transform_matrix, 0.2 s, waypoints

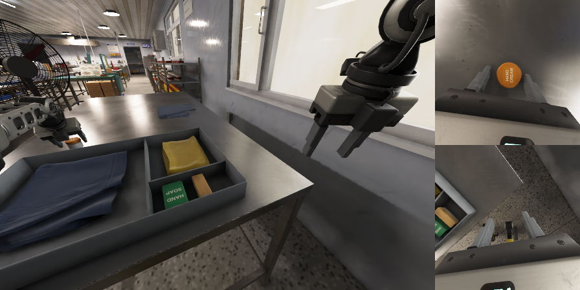R 413 -158 172, 20 3 -98, 12 -99 0, 60. L 550 711 33, 40 39 -83, 70 -71 0, 69. Base. Head 10 30. Camera 129 16 327, 85 15 -50, 17 -98 0
right matrix: 0.973 0.116 0.201 0.413 0.113 -0.993 0.028 -0.158 0.203 -0.004 -0.979 0.172; gripper: 0.060
left matrix: 0.588 0.703 0.400 0.550 0.581 -0.712 0.395 0.711 0.562 0.001 -0.827 0.033; gripper: 0.069
base: 0.000 0.000 0.000
head: 0.175 0.525

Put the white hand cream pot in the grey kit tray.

right matrix: 0.973 0.116 0.201 0.413 0.112 -0.993 0.028 -0.158 0.202 -0.005 -0.979 0.171
left matrix: 0.588 0.703 0.400 0.553 0.581 -0.711 0.396 0.712 0.563 0.000 -0.826 0.028
